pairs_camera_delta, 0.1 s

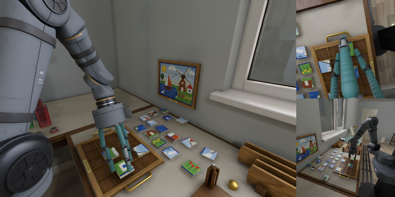R -81 217 462, 27 96 3, -40 14 -91, 61. Base. Camera 431, -1 -93 -37

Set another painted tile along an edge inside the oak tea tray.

position x=-1 y=+2 z=+1 rotation rx=-0.1 ry=+0.4 rz=+0.5 grip=-5 | base forward=+0 left=+0 turn_left=+0.0
